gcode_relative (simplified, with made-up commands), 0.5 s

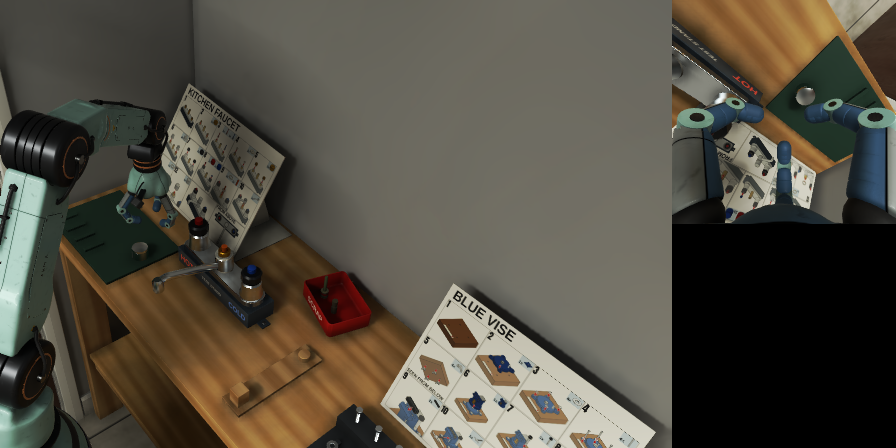R 401 242 139, 0 -1 -100, -22 98 -1, 49, tips 0 -33 133, 28 16 133, -28 17 133. Base. Camera -189 -810 1125, 59 50 -63, 71 -70 11

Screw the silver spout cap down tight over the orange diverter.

G91 G1 X-17.8 Y35.6 Z-62.1 A-0.1 B-0.1 C15.5 S49.4
